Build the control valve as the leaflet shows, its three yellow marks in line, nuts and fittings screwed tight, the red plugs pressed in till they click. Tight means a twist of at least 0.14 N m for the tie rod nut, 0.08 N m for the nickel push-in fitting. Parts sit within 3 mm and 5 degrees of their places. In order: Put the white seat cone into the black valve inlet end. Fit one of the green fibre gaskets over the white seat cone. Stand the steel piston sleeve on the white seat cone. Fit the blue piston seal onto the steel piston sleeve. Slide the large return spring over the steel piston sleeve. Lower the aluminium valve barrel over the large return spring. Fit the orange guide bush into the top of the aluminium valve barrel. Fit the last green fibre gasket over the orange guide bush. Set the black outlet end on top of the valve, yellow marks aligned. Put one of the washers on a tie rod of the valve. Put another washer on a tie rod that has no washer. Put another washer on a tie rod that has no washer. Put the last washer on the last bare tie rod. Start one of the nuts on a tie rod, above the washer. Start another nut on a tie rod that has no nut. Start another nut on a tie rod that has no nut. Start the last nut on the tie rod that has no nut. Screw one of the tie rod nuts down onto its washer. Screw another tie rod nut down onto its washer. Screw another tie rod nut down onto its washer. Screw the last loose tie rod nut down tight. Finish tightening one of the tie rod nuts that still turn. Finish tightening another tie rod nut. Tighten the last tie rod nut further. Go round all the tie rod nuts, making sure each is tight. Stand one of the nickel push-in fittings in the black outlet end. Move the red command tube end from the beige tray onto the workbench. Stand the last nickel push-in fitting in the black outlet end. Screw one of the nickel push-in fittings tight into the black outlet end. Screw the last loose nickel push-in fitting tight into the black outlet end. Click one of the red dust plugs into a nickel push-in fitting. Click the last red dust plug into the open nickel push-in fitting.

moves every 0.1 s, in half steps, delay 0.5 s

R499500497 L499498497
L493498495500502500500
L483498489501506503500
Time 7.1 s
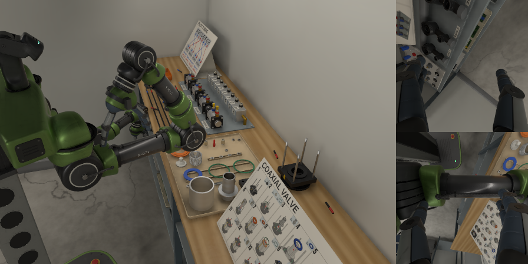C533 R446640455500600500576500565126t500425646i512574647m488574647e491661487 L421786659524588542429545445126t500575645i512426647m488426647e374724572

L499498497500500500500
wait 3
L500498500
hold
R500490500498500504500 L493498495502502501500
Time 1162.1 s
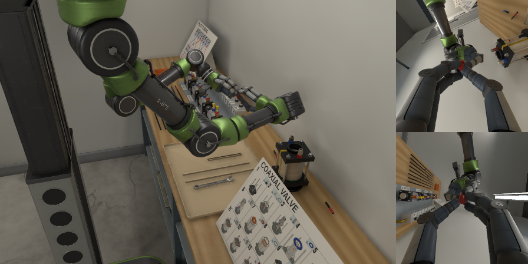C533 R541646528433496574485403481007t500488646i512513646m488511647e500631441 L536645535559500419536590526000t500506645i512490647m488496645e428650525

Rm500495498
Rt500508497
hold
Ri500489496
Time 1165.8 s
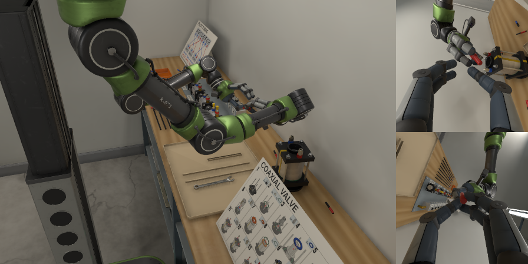C533 R551657522433526570455411489000t500492645i512513647m488502644e503629441 L550653529573501432490599490020t500519645i512482647m488482646e436648528

R554526479474484448500 L529576396476470574500t500510504
R558520480472482447500 L516582389478468579500t500517507
R562512480472482447500 L502588382483466583500t500525510
R563502474470480449500 L492596387490464586500t500520506
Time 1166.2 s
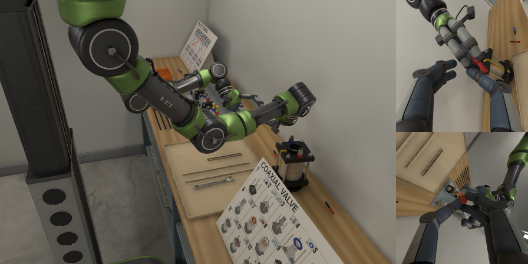C533 R559664516440552561432426495000t500493644i512513647m488504644e504628441 L560662523580516442462588471015t500515643i512482647m488482646e441647528

R565486472470480449500 L476602383496464588500t500503500i500519498
R568474471471480449500t500513494m500496498 L464604387502466590500t500496498i500536496
R556462480480484461500t500516493m500495497 L461590414504476572500t500494498i500551496m500501500
R489494507506504506500t500516493i500499500m500491496 L498488516500508487500i500567496
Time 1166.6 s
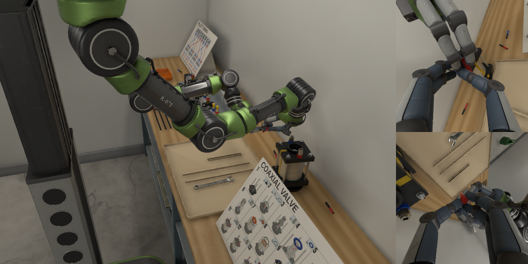C533 R568670510452574546415447498000t500493644i512512647m488505645e504628442 L565674511579539452440564452011t500508642i512475648m488482646e448646526

Rm500480491 Li500575494
Rt500505498 Li500577488
Li500562481
R495496520507506505500m500482493 Li500551480
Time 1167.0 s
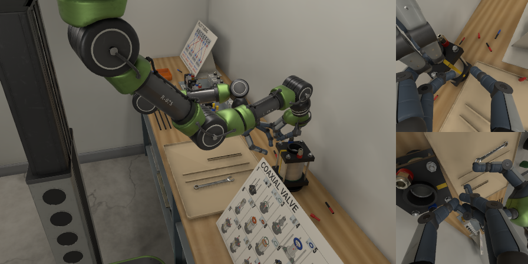C533 R577675503468591527405468496002t500487647i512503644m488508647e503628444 L565684496568566466433536435050t500523647i512431644m488482646e453644521

Rt500500501i500500501m500485495
Rt500497502i500502501m500486496
Li500536484
Li500534485
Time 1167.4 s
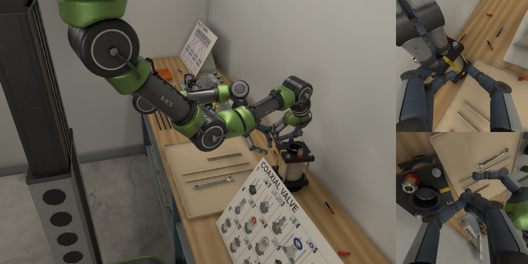C533 R576675501466590526406466496000t500499642i512505645m488516649e503628443 L566684500570563466434537434028t500520646i512466647m488482646e452644522

Rt500502498i500499499m500481494 Li500533486
Rt500506497i500495498m500477493
Rt500507496m500477492 Li500532487
Rt500504498i500497499m500478493 Li500532487
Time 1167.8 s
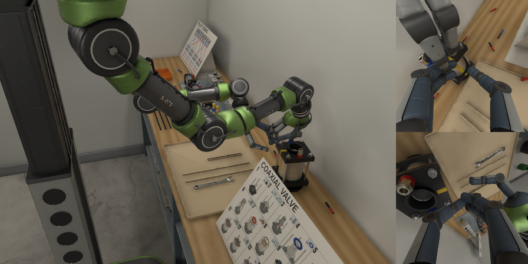C533 R576675501464589528407464495000t500497644i512506646m488520650e504628443 L566683501570562465434537435020t500520646i512483644m488482646e453644523

Rt500497501i500502500m500484495 Li500532488
Rt500496502
hold
Rt500500501i500499500m500483495 Li500533487
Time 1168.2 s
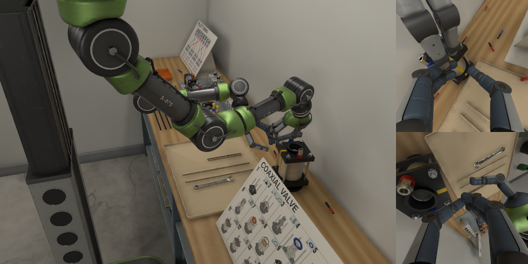C533 R576675501464589528407464495000t500497643i512506645m488521650e504628443 L566683501570562465434537434020t500520646i512483644m488482646e453644523

Rt500505498i500496499m500479494
Rt500507496i500494498m500477492
R500494519 L492500476
R498492516t500500499i500499500m500482495 L491502471507506498500
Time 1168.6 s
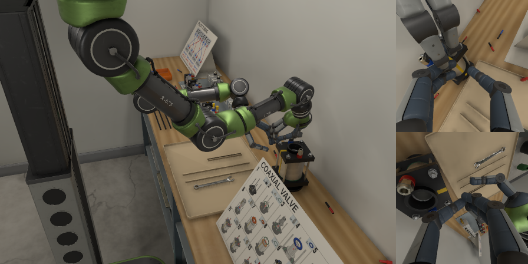C533 R576675501464589528407464495000t500497643i512507645m488520650e504628443 L566683501570562465434537435021t500520646i512481646m488482646e453644523

R497488514t500496502i500501501m500485496 L489504471
R498482512m500485496
R499468510t500499501m500484495 L490502475507506498500
R503454510t500504498i500497498m500481494
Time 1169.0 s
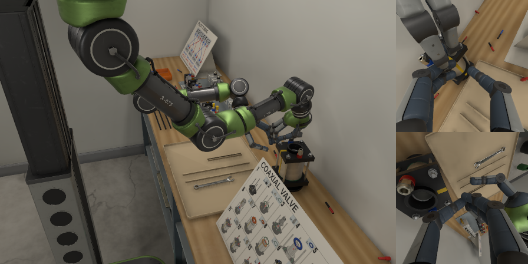C533 R576675501464589528407464495000t500498643i512507645m488520650e504628443 L566683501570562465434537434021t500520646i512481646m488482646e452644523

R505436515t500507497i500494498m500480493 L484510473507504505500
R507420522i500495498 L476522466507502515500
R507406539t500504499 L458540451508496531500
R501400549t500497501i500501500m500490496 L449546439510488544500i500516494
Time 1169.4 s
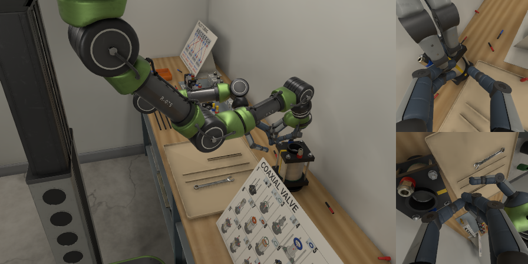C533 R575675500464589528407464495000t500496644i512507646m488519650e503628442 L566683500570562465434537435021t500520646i512481646m488482646e452644522

R491406554t500497501 L440552436511480557500i500482508
R489402560t500498501i500500501m500498499 L433558427512474566500i500474511
R489412555i500499500 L428562423516472569500i500476508
R489426547i500499500 L428564421517470570500
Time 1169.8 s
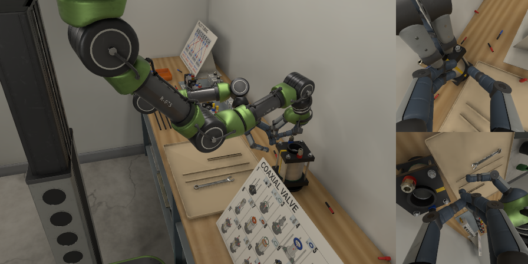C533 R576669500465589528407465496000t500499642i512506645m488514649e504628443 L565683498568564465433537435016t500519646i512491644m488482646e452644522

R493450531 L432562423519470564500
R494472517 L438560425520472558500
L445554427519476549500
L452550432517478542500
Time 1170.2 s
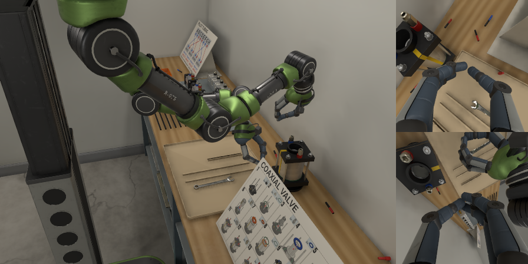C533 R576654508465589530406465497000t500497643i512507646m488505646e507622448 L557692488551582474431522431013t500519646i512496643m488482646e453644518

L460540445514484533500
L470530459511488523500
L481516476505492515500
L488508487
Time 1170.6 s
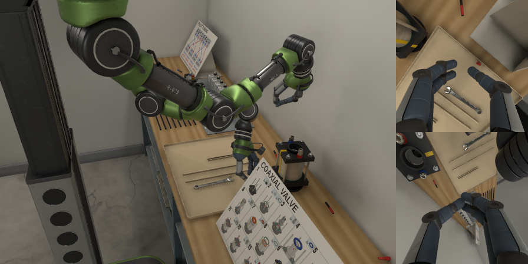C533 R575644515465589530407465497000t500496644i512507646m488505646e510618452 L546702477522597489438505422020t500519646i512483646m488482646e459641512

hold
L496500499500500500500
hold
hold
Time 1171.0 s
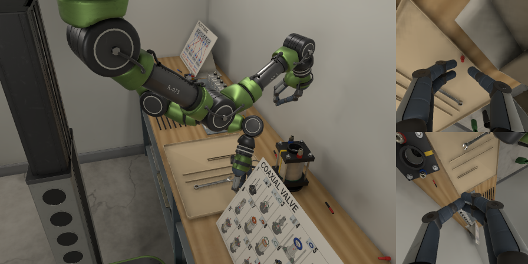C533 R575644515465589530407464497000t500496644i512507646m488505646e510618453 L539709468503600498445501416020t500519646i512482646m488482646e464638506

hold
hold
hold
R497498501
R497498503
